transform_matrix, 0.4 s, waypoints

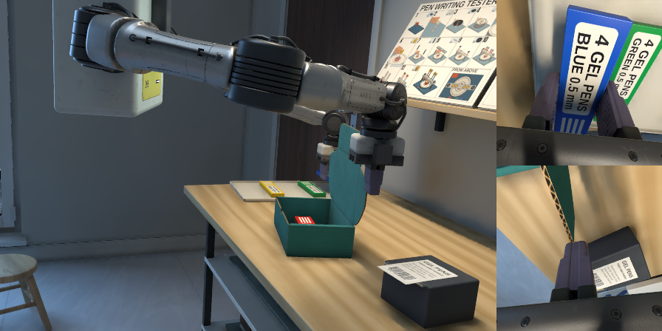R 576 -215 183, 0 0 -100, 100 10 0, 0. L 593 429 60, 0 0 -100, -97 -23 0, 41. Base. Camera 336 -1218 422, -1 98 -21, 100 2 6
right matrix: -0.095 0.995 0.000 0.576 0.995 0.095 0.001 -0.215 0.001 0.000 -1.000 0.183; gripper: 0.000
left matrix: 0.230 -0.973 0.002 0.593 -0.973 -0.230 0.001 0.429 -0.001 -0.002 -1.000 0.060; gripper: 0.041
base: 0.000 0.000 0.000

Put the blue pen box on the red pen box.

right matrix: -0.095 0.995 0.000 0.576 0.995 0.095 0.000 -0.215 0.000 0.000 -1.000 0.183
left matrix: 0.184 -0.983 0.001 0.508 -0.983 -0.184 0.000 0.291 0.000 -0.001 -1.000 0.098; gripper: 0.038
